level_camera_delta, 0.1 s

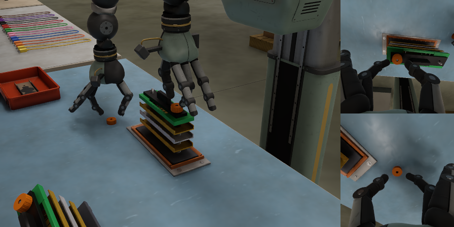R -171 448 929, 0 100 -1, -99 0 10, 39, tips 0 -30 145, 23 101 131, 0 27 146, -23 102 129. L 9 331 753, 0 100 -1, -52 1 86, 33, tips 0 26 145, 23 -99 132, 0 -24 147, -23 -98 133. Base. Camera 488, -1 45 90, 100 1 0

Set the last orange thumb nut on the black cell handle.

R500500500500500500499t500500500i500502498m500500500r500500501 L500501500500443501499t500500500i500497498m500501500r500496497 B500500500
